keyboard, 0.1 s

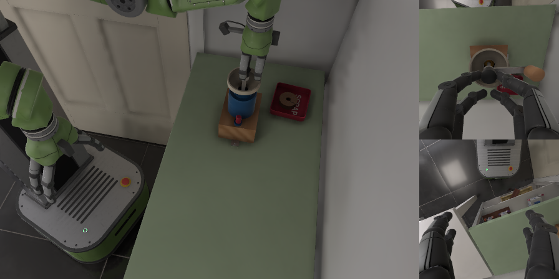R -301 682 365, 0 100 0, 53 0 85, 126, tips 18 -74 147, 18 74 147, -18 74 147, -18 -74 147. L 107 687 648, -1 100 0, 26 0 97, 22, tips 19 18 147, 18 -20 147, -18 -10 144, -18 10 144. Base. Camera 918, 0 84 54, 100 0 0

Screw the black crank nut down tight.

L> a2 s3 e13 x15
